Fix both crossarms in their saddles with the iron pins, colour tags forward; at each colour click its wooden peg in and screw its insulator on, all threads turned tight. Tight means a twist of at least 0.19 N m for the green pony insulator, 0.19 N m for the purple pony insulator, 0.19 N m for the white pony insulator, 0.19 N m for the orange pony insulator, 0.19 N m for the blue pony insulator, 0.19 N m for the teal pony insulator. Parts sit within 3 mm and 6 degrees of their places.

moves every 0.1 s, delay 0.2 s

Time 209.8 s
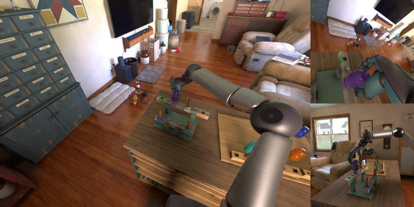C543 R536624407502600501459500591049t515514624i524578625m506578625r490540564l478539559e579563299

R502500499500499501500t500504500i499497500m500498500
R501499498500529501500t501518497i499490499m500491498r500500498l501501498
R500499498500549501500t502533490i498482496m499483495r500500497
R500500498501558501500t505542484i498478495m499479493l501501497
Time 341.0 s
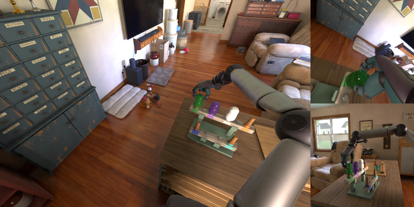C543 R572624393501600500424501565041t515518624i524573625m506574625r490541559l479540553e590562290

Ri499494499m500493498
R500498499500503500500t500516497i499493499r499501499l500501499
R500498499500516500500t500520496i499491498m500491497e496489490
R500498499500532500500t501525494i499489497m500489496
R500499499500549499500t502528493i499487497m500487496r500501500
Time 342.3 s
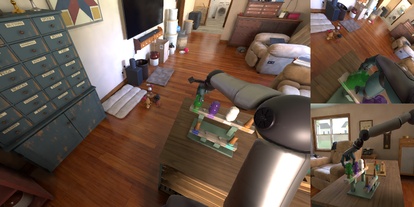C543 R571624394499600499529501596040t513518624i524573625m506574625r490543556l478542551e558543283

R501498499500572498500t503526493
R500498498500572498500t502520496i499490498m499490497
R499498498500566498500t500507499i499497499m500496499
R498499498500553498500t500499500i500501500m500501500
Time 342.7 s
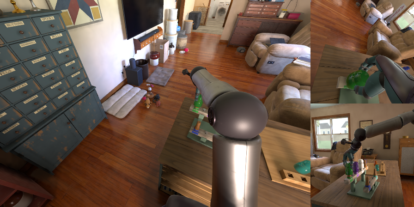C543 R572624394499600500586501551041t515518624i524573625m507574625r490543556l478542551e540549292

R498498498499522499500t500497500i500503500m500503500
R499498497499489500500t501496500i500504500m500504500
R500499497499458500500e510466469
R500499497499440500500i500502500
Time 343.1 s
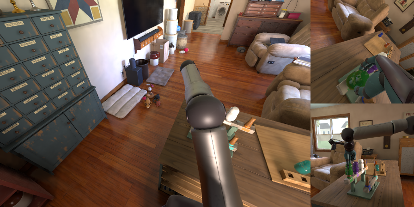C543 R572624393501600501600499492045t514516624i524575625m507577626r490543556l478542551e534562304

R500500498499431500500r500499502l500499501
R499500498499428500500t500501500m500499500r500500504l501498505
R500500498500431500500r500499504l500499504
R500499498501435500500t500502500r500498506l501498504
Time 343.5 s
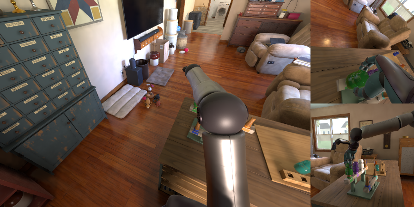C543 R572624394500600499589500545051t515513624i524578625m506579626r490543556l478542551e539550293

R500498498501439500500r500498505l501499505
R501498499501440500500i499500500r500499504l501499504
R501498499501440501500l500500502
R502497500501437501500r500500502l500500501
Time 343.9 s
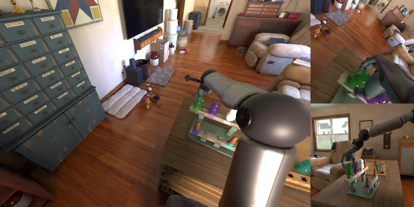C543 R571625393501600498534502594049t515515625i524578625m506579626r490541563l479539557e556544284

R502497499501435502500t500505500i500495500m500494500
R502496499501438502500
R503497499501447502500t500500499i500495500m500494500
R502498499501475502500t499506499m500496499
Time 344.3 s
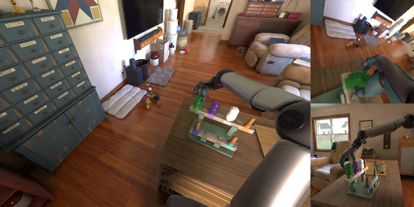C543 R571625393502600498466502594047t515515625i523577625m506577626r490540566l478539559e579550284

R502499499501507501500t500524495i499490498m500489496r500500498l500501498
R501499498500537501500t502541488i498483496m499482493r500500497l501500497
R500500498500556500500t503545483i498480494m499479491l501501497
R500500499500563500500t504542485r500500497l501501497
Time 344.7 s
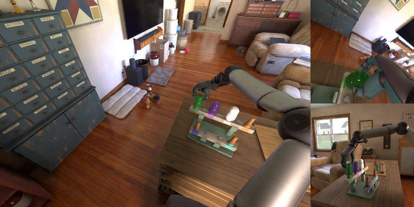C543 R571624393501600500434501575042t516516624i523573625m507574626r490541566l478539559e588558287

R501500499501562500500t504540486m499479492r500500497
R501499499501560500500t504536488i498482495m499480493l500500498
R501499498501559499500t503532490i498485496m500483494r500500497l500500498
R501499498501560499500t503527493i499487497m500485495l500500498e435499512
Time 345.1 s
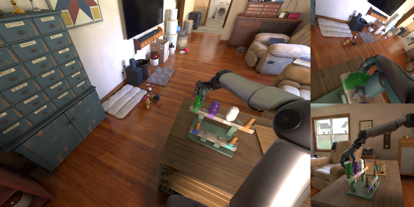C543 R571625394501600499492502600040t515519624i524572625m506574625r490541562l479540555e570546283

R501499498501563499500t502523495i499489498m500487496r500501497l500501498
R501499498501568498500t502521496i499489498m499487497l500501498
R501499499500572498500t502520496i498490498m500488497r500501498
R501499499500573498500t502517497i499492498m500490497
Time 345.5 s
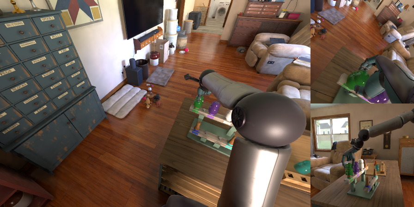C543 R571625393499600499556501583040t515518624i524573625m506574626r490541559l479540553e549544285

R500499498500567498500t501507499i500497500m500496499
R499499498500556498500t500499500i500501500m500501500r500500501l500500501
R499499498500527499500t500498500i500503500m500503500
R499499498500495500500t500496500i500505500m500504500
